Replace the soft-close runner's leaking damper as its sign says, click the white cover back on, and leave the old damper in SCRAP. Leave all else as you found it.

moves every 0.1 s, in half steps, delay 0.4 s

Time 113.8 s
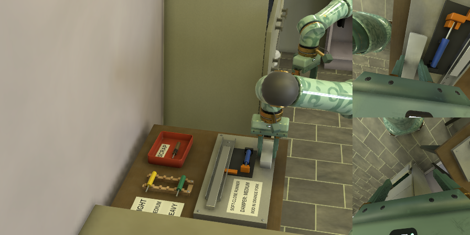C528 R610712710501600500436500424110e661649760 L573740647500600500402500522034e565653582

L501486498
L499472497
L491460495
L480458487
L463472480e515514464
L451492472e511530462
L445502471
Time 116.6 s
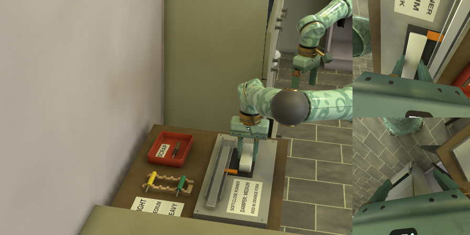C528 R610712710501600500436500424110e661649760 L556737638500600500402500522034e569659570

L501516498
L501518498
L501520498
hold
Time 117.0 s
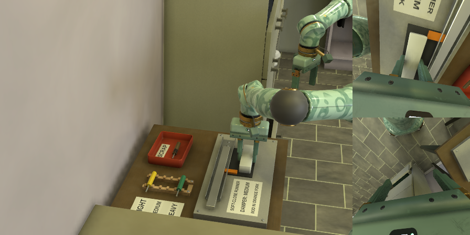C528 R610712710501600500436500424110e661649760 L556738638500600500402500522034e569659571

hold
L501514498
L501508498
L501502498
L500498500
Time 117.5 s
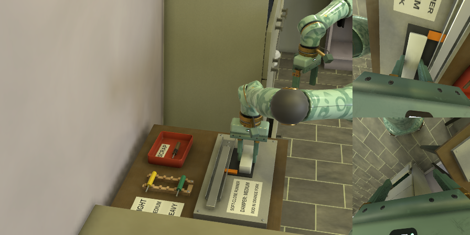C528 R610712710501600500436500424110e661649760 L557739638500600500402500522034e569659571

L500496500
hold
hold
L500498500
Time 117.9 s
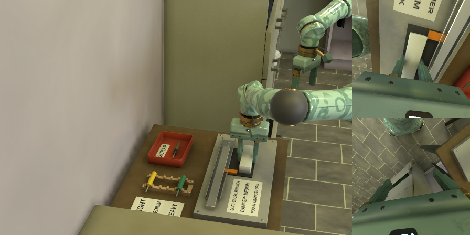C528 R610712710501600500436500424110e661649760 L557739638500600500402500522034e569659571

L500498500500500500529
hold
hold
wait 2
L503490499
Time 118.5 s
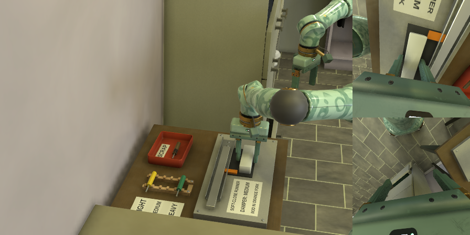C528 R610712710501600500436500424110e661649760 L556739638500600500402500522058e569659571

L503476499
L501452498e510496487
L500434493e514500481
L493426477
L489430460
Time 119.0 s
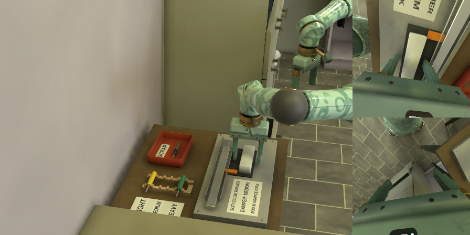C528 R610712710501600500436500424110e661649760 L556738638500600500402500522063e569659571

L489442453
L487458457
L489474468
L495484481498500499500
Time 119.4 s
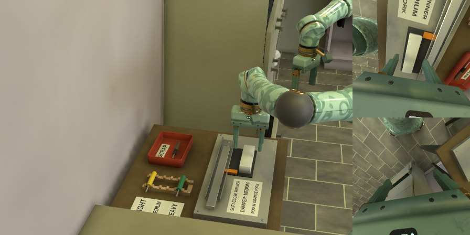C528 R610712710501600500436500424110e661649760 L556725636499600500402499522063e572659566

L499492490
hold
hold
hold
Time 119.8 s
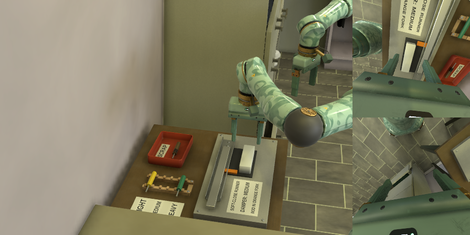C528 R610712710501600500436500424110e661649760 L553716627499600501402499522063e577668559

hold
hold
hold
hold
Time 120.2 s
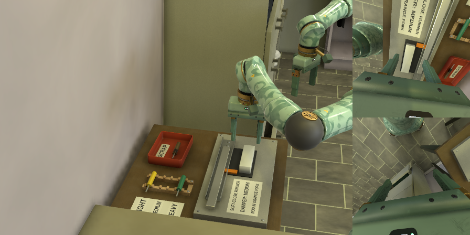C528 R610712710501600500436500424110e661649760 L552715626500600500402500522063e577669559

hold
hold
hold
hold
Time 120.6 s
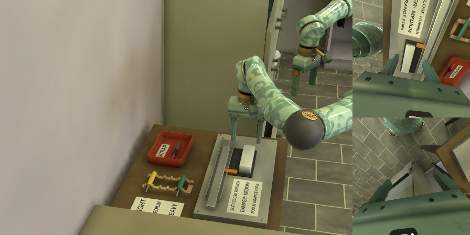C528 R610712710501600500436500424110e661649760 L552715626500600500402500521063e577669559

hold
hold
hold
hold
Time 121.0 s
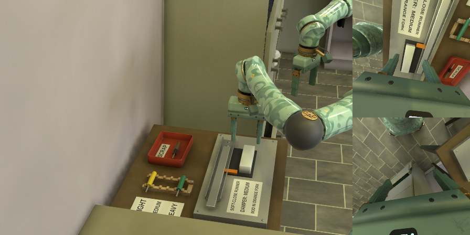C528 R610712710501600500436500424110e661649760 L552715626500600500402500521063e577669559

done
